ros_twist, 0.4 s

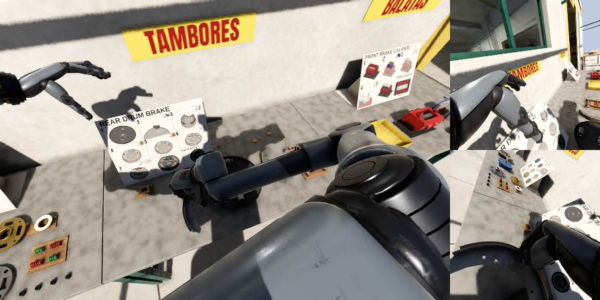R 416 -63 148, -3 0 -100, 71 71 -3, 1, tips 17 37 124, 24 55 125, 6 53 125, -13 42 57. L 639 36 469, -12 -62 -78, -60 67 -44, 96, tips 17 13 122, 29 -106 123, 6 -107 125, -18 -107 121. Camera 113 -39 782, 51 -31 -81, -52 -85 0

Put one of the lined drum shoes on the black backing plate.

right_twist: {linear: {x: -0.010, y: -0.084, z: -0.002}, angular: {x: -0.03, y: 0.00, z: -0.71}}
right_gripper: {position: 0.001}
right_thumb: {thumb_x: 0.000, thumb_y: 0.000, thumb_z: 0.000}
right_index: {index_x: 0.000, index_y: 0.000, index_z: 0.000}
right_middle: {middle_x: 0.000, middle_y: 0.000, middle_z: 0.000}
right_ring: {ring_x: 0.000, ring_y: 0.000, ring_z: 0.000}
left_twist: {linear: {x: 0.000, y: 0.000, z: 0.000}, angular: {x: 0.00, y: 0.00, z: 0.00}}
left_gripper: {position: 0.096}
left_thumb: {thumb_x: 0.000, thumb_y: 0.000, thumb_z: 0.000}
left_index: {index_x: 0.000, index_y: 0.000, index_z: 0.000}
left_middle: {middle_x: 0.000, middle_y: 0.000, middle_z: 0.000}
left_ring: {ring_x: 0.000, ring_y: 0.000, ring_z: 0.000}
